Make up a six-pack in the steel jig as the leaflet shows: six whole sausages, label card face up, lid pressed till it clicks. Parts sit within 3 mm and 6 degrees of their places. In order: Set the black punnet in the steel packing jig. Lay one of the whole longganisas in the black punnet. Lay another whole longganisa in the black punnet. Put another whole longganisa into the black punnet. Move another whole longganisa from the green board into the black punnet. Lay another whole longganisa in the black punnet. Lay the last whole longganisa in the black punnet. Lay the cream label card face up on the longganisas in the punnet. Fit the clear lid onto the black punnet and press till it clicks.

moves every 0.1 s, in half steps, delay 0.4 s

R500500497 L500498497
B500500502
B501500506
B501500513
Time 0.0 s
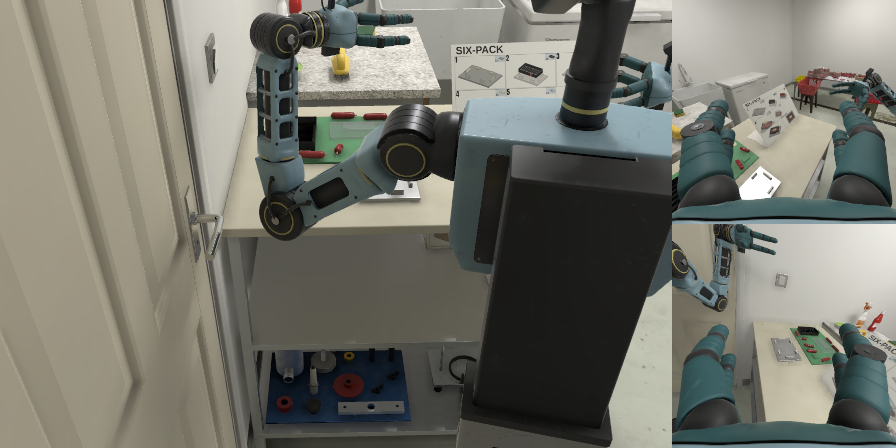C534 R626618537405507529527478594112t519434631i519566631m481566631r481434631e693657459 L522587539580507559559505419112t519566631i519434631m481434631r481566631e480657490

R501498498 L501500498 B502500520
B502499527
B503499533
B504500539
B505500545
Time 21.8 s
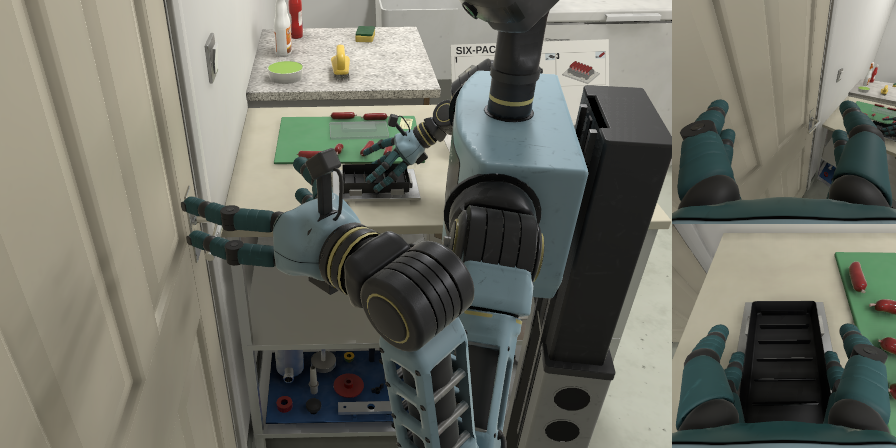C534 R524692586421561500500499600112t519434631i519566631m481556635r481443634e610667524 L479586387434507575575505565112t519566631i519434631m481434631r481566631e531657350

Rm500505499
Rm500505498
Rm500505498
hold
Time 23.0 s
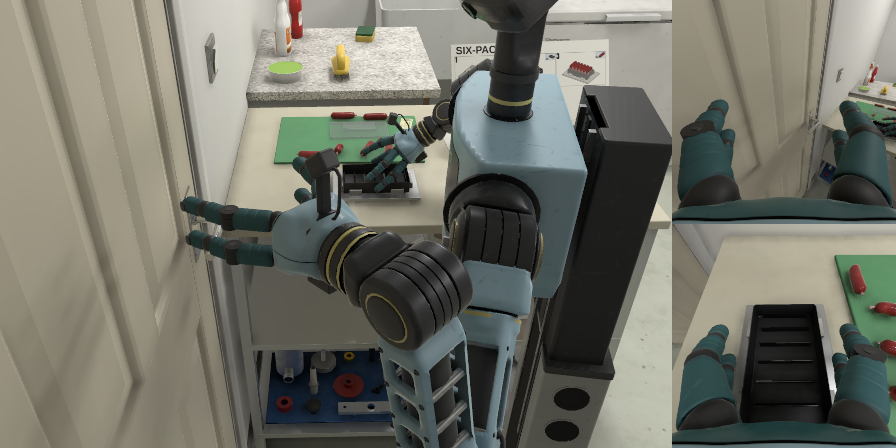C534 R524690586421561500500500600112t519434631i519566631m481566631r481434631e610667524 L479586387434507575575505565112t519566631i519434631m481434631r481566631e531657350

R502490501500500500500
hold
R500500500
hold
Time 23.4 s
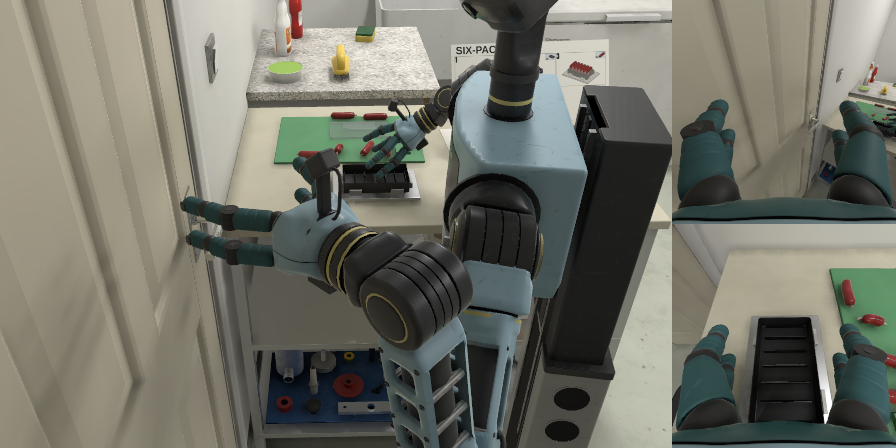C534 R524682586421561500500500600112t519434631i519566631m481566631r481434631e612666527 L479586387434507575575505565112t519566631i519434631m481434631r481566631e531657350

B500499501
B501491508
B503476520
B505462532
B506453538
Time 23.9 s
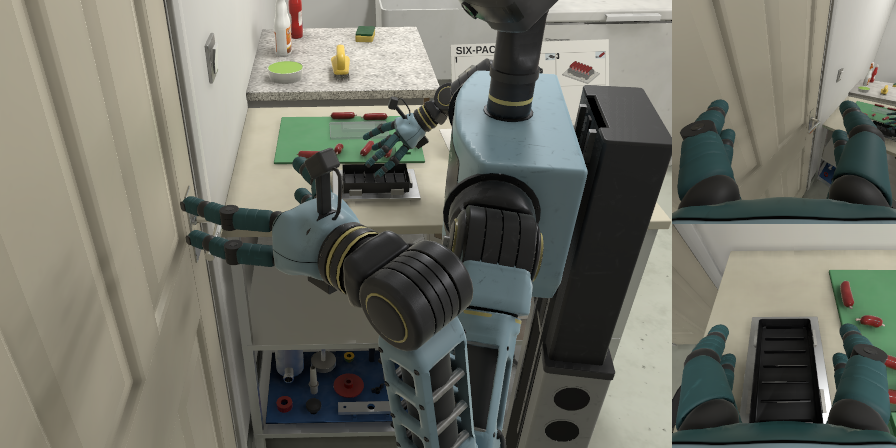C534 R524681586421561500500499600112t519434631i519566631m481566631r481434631e612666527 L479587387434507575575505565112t519566631i519434631m481434631r481566631e531657350

B506453538
B505460532
B503475521
hold
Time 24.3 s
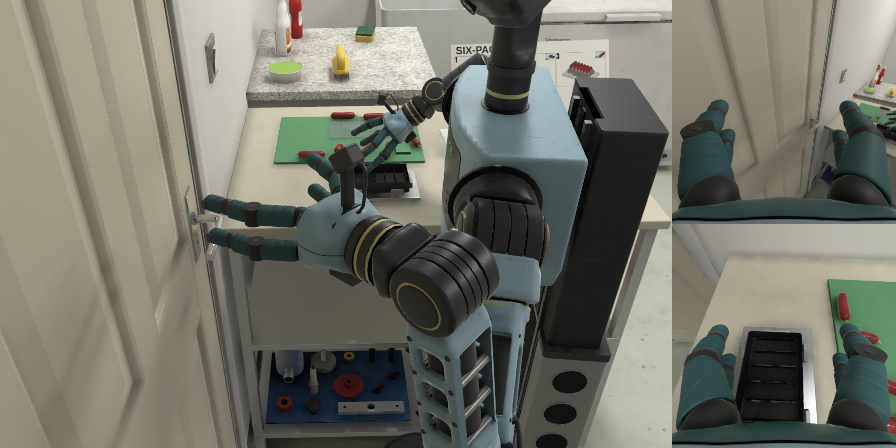C534 R516681593421561495493499600112t519434631i519566631m481566631r481434631e608666538 L485587391430507571571505570112t519566631i519434631m481434631r481566631e537657357

hold
hold
hold
hold
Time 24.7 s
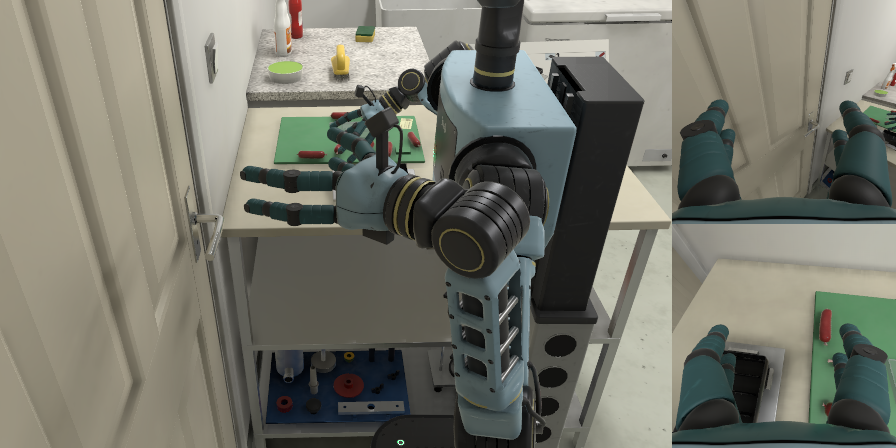C534 R505682604422561488485500599112t519434631i519566631m481566631r481434631e601666557 L490586401424507565565506576112t519566631i519434631m481434631r481566631e547657371

hold
hold
hold
R492494506501502498500t500503500i500496500m500496500r500504500
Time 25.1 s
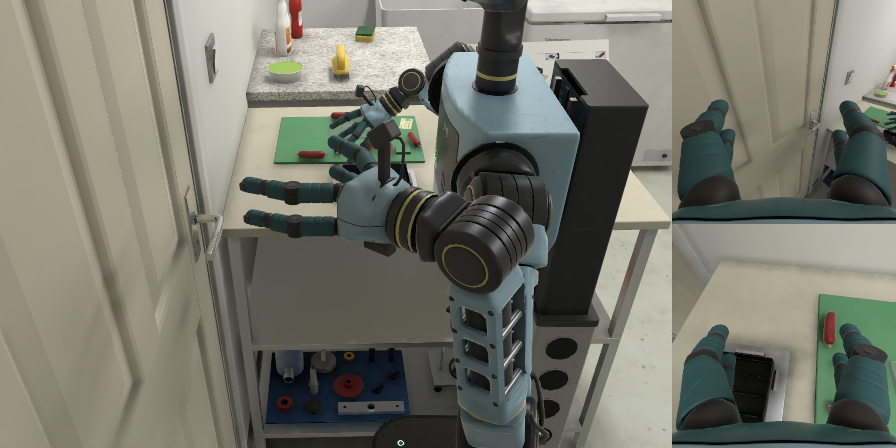C534 R505681602422561489485499599112t519434631i519566631m481566631r481434631e601666557 L490587399424507565565505576112t519566631i519434631m481434631r481566631e547657370

R480492520500504497500t500512500i500488500m500488500r500512500
R461484543500508494500i500488500
R445478564499512492500t500511500i500489500m500489500r500511500
R438474581501514490500t500511499i500489499m500490499r500510499
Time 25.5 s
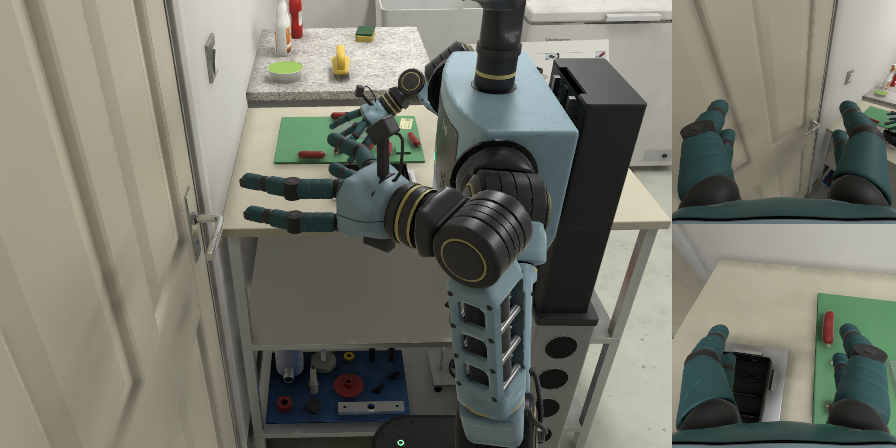C534 R505681603422561489485499599112t519434631i519566631m481566631r481434631e601666557 L490587399424507565565505576112t519566631i519434631m481434631r481566631e547657370

R439474593502518489500t500511500i500489500m500490500r500511500
R453478604502518489500t500511500i500489500m500489500r500511500
R469484610502518489500t500512500i500488500m500489500r500512500
R488490616502518489500t500512500i500488500m500489500r500511500
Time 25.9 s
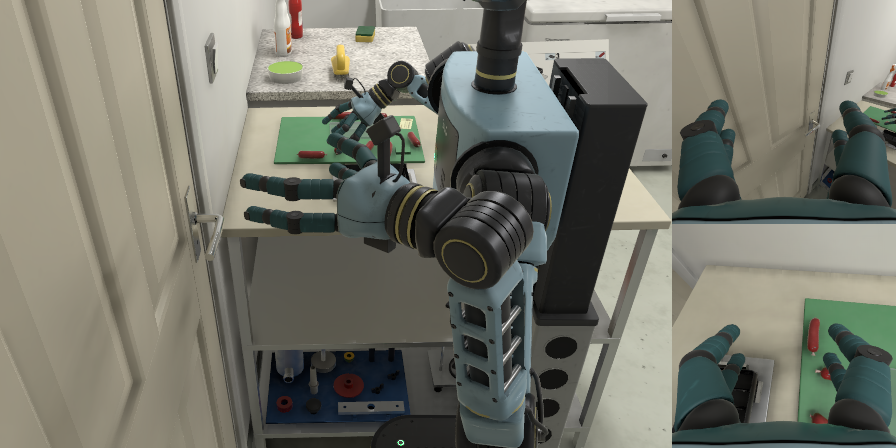C534 R497678613424565493491501600087t519449631i519552631m481552632r481448631e594665569 L490586400424507565565505576112t519566631i519434631m481434631r481566631e547657370

R505496617502518489500t500512500i500488500m500489500r500511500
R522504619502516489500t500512500i500488500m500489500r500512500
R535508616502514491500t500505500i500489500m500488500r500512500
R544514614502514491500t500506500i500495500m500495500r500505500
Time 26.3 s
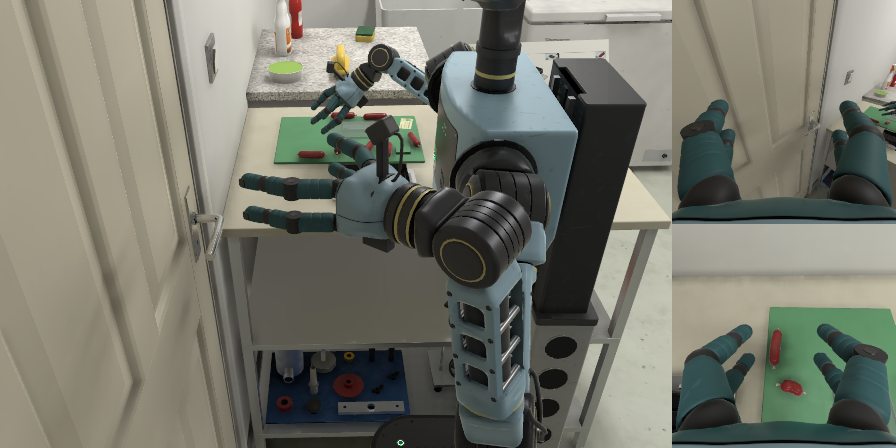C534 R491676629428569499499501600063t519461631i519541631m481541631r481459631e587662581 L490587400424507565565505576112t519566631i519434631m481434631r481566631e547657370

R550514614502514491500i500495500m500494500r500506500
R555518611501514490500t500503499i500497499m500496499r500504499
R560518609501512493500t500506499i500490498m500490498r500510498
R559520603501510493500t500500499i500499500m500498500r500502500
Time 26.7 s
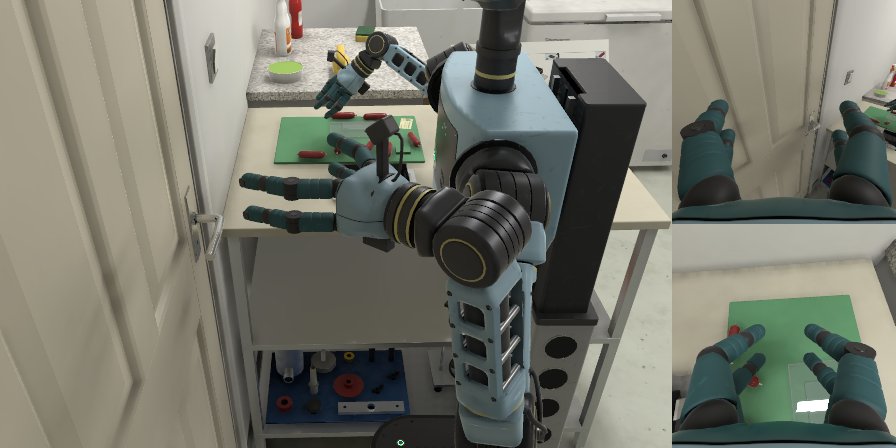C534 R496677652433574505509501600038t519473631i519527631m481528632r481473632e580655592 L490586400424507565565505576112t519566631i519434631m481434631r481566631e547657370

R556518595501510493500t500499500
R545514573501508493500i500503501
R532510551502508494500m500501500r500498500
R519506527
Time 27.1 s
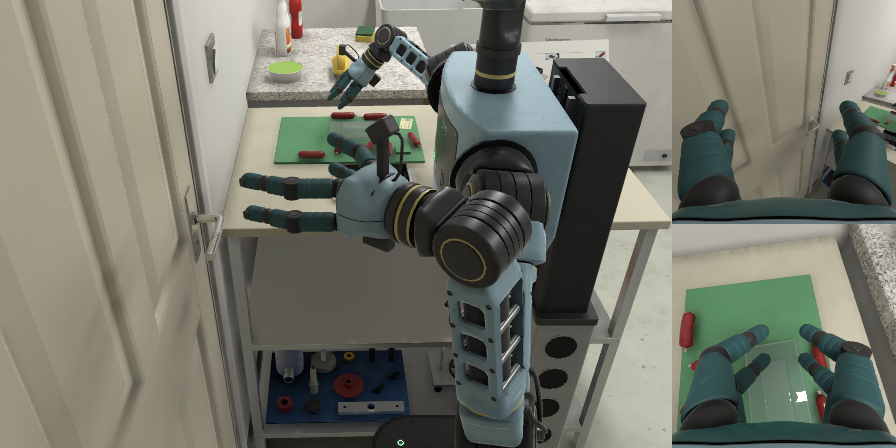C534 R506680671436577509515501599027t519479630i519521630m481522630r481479630e575649598 L490586400424507565565505576112t519566631i519434631m481434631r481566631e547657370

hold
hold
hold
R503498500500500500500
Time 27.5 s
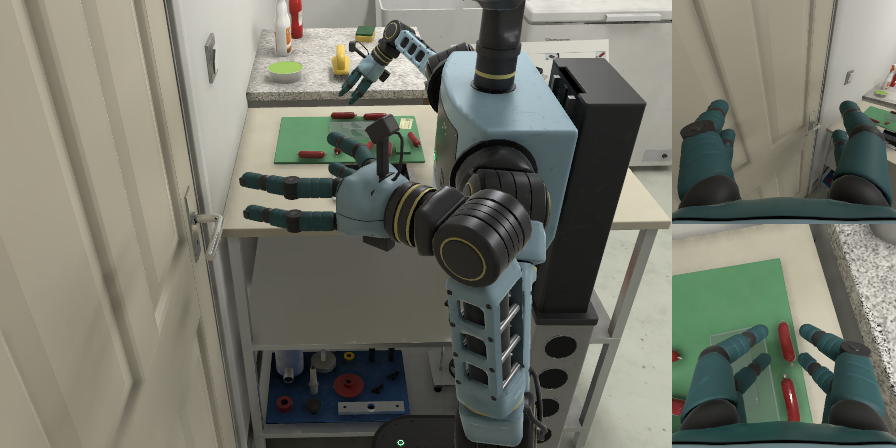C534 R512682681439578511519501598032t519476631i519524631m481524631r481477631e570643602 L490586400424507565565505576112t519566631i519434631m481434631r481566631e547657370

hold
R501498498
hold
hold
R496510499500498500500
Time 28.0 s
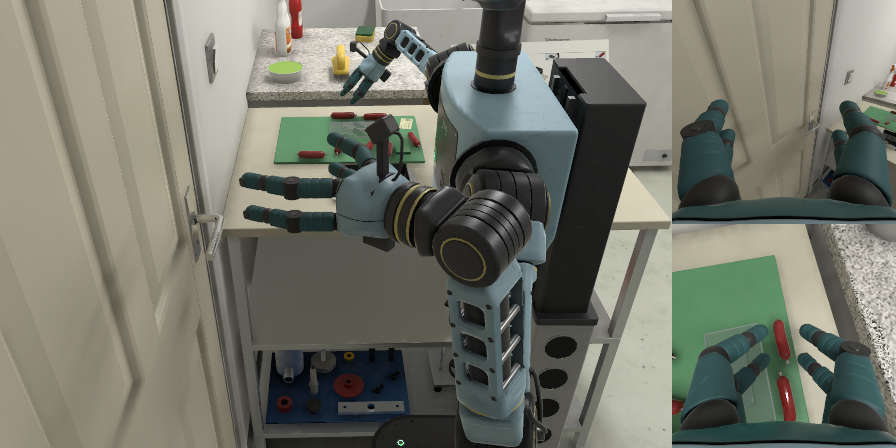C534 R513682682440579512519500598032t519476631i519524631m481524631r481476631e570642602 L490586400424507565565505576112t519566631i519434631m481434631r481566631e547657370

R489522501500494500500
R480540502500490500500
R479550500500488500500
R482552500
R490548499501494498500
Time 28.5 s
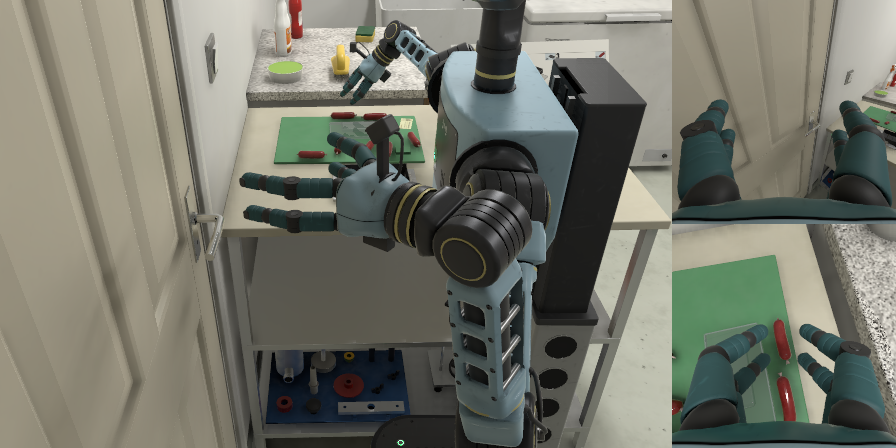C534 R512684682439579511518500598032t519476631i519524631m481524631r481476631e568642603 L490586400424507565565505576112t519566631i519434631m481434631r481566631e547657370

R496536499
R500524500
hold
hold
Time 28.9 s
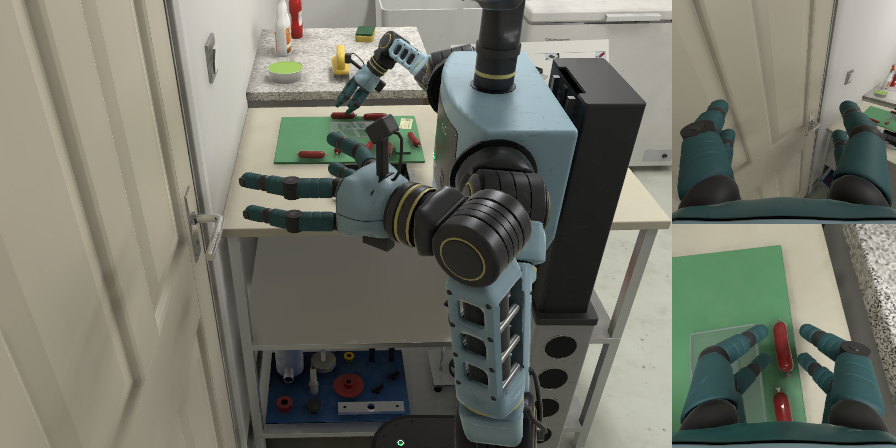C534 R508692682439579508513500599032t519476631i519524631m481524631r481476631e563640604 L490586400424507565565505576112t519566631i519434631m481434631r481566631e547657370

hold
R501498498t500505500i500494500m500494500r500506500
Rt500511500i500488500m500488500r500512500
Rt500511500i500488500m500488500
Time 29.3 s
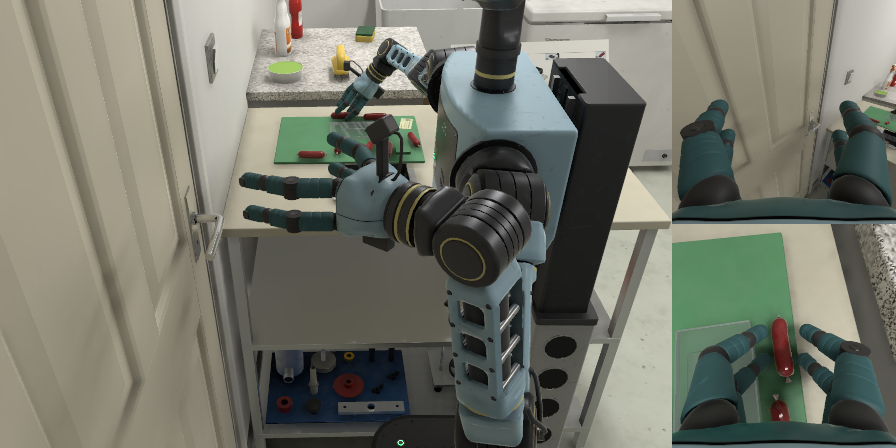C534 R508696682439579507512500599032t519476631i519524631m481524631r481476631e559640605 L490586400424507565565505576112t519566631i519434631m481434631r481566631e547657370

Rt500501500i500496499m500497499r500503499
Rt500504499i500491497m500492497r500509497
Rt500501500i500498499m500497499r500503499
Rt500505499i500493498m500492498r500508498
Rt500506498i500491497m500489496r500511496
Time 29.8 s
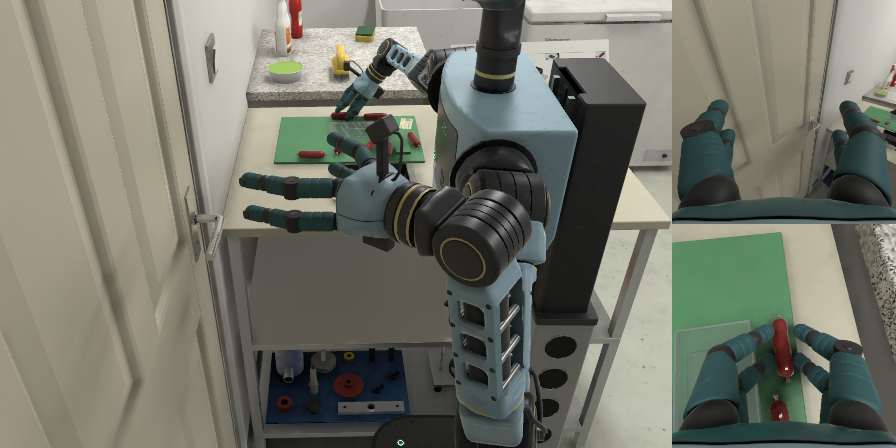C534 R508696682439579507512500599015t519485631i519515631m481516631r481484631e558640605 L490586400424507565565505576112t519566631i519434631m481434631r481566631e547657370

Rt500507497i500490496m500487495r500513495
Rt500499501i500502501m500500501r500501500
Rt500500501i500500501m500497499r500503499
Rt500497502i500504503m500501501r500499501
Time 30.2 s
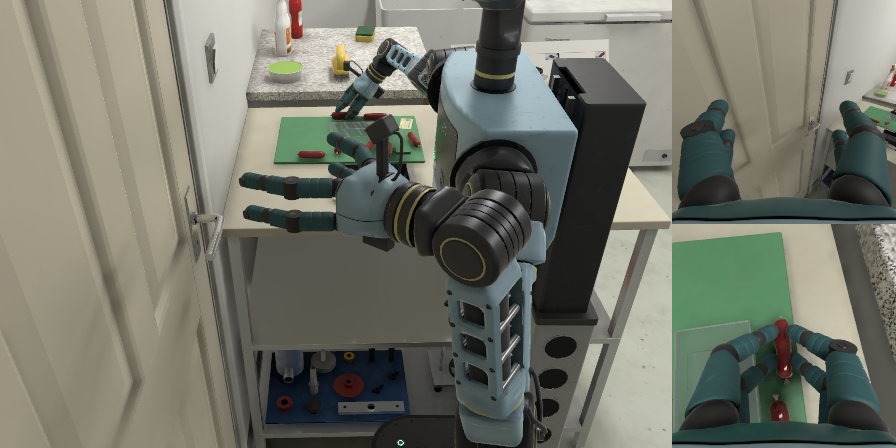C534 R508696682439579507512500599007t519487630i519510630m481513630r481486631e558640605 L490586400424507565565505576112t519566631i519434631m481434631r481566631e547657370

Rt500502500i500497500m500494498r500506498
Rt500500501i500501501m500498500r500502500
Rt500499500i500504501m500500501r500501500
Rt500498501
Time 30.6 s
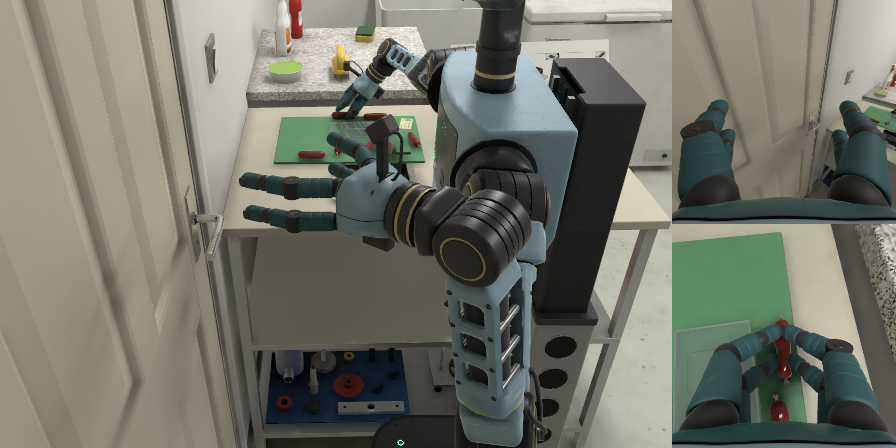C534 R508696682439579507512500599000t519490630i519506629m481511631r481488630e558640605 L490586400424507565565505576112t519566631i519434631m481434631r481566631e547657370

Rm500499500r500502500
hold
Rm500497499r500504499
hold
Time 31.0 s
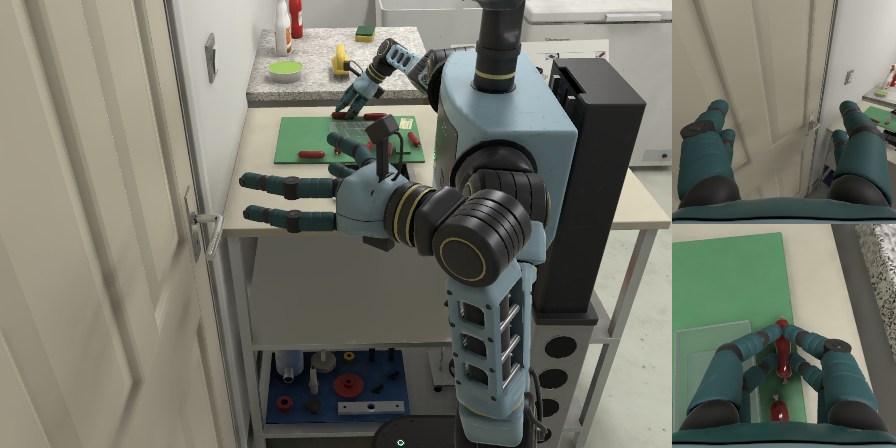C534 R508696682439579507512500599001t519490631i519507630m481512631r481487631e558640605 L490586400424507565565505576112t519566631i519434631m481434631r481566631e547657370

Rr500505499
R503498497m500496499
Rm500496498
hold
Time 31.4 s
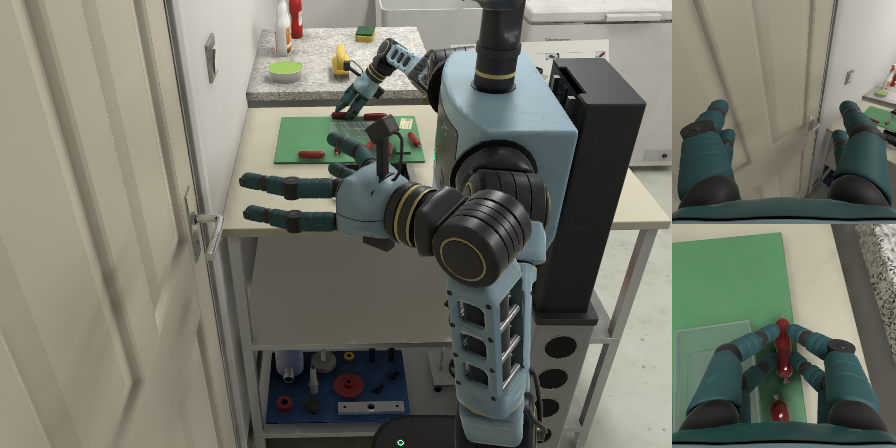C534 R508696682439579507512500599006t519488631i519511631m481513632r481486632e558640605 L490586400424507565565505576112t519566631i519434631m481434631r481566631e547657370

Rm500496498r500505498
R501498498m500496498
hold
hold
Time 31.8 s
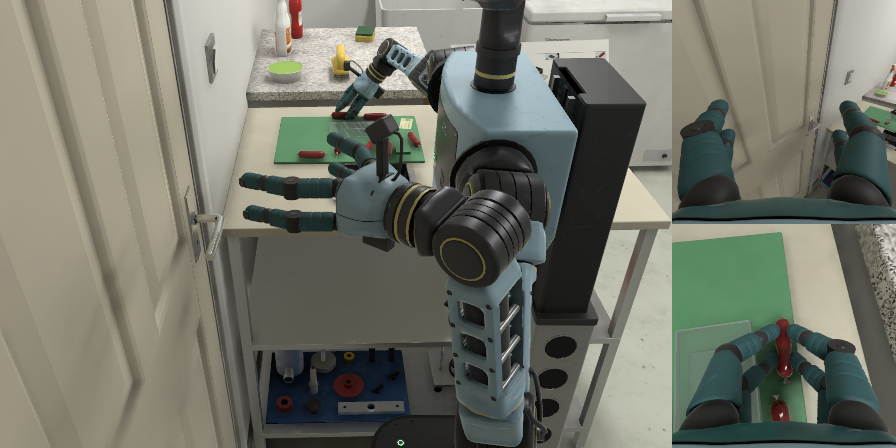C534 R508696682439579507512500599006t519488631i519511631m481513632r481488632e559640604 L490586400424507565565505576112t519566631i519434631m481434631r481566631e547657370

R501496498m500496499
R501488498r500505498
R501476498
R501452498m500495499
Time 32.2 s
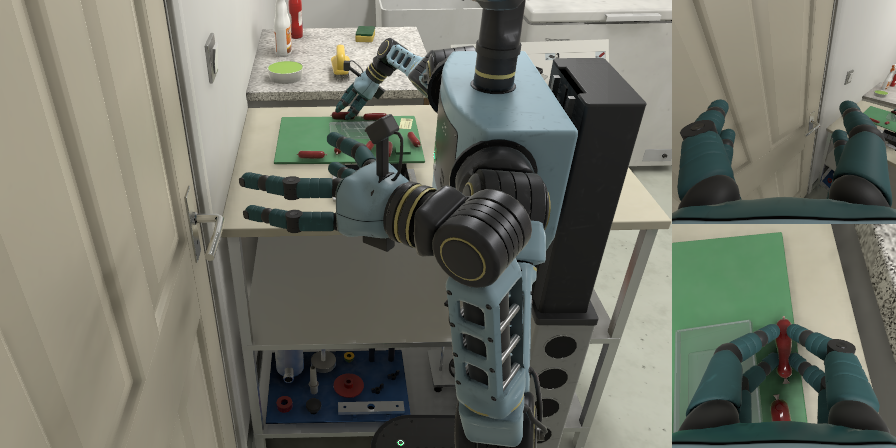C534 R508696682439579507512500599006t519488631i519511631m481512631r481488632e559640604 L490586400424507565565505576112t519566631i519434631m481434631r481566631e547657370

R501430498e533488502
R501408498m500495498r500504498
R501396496
R500386497
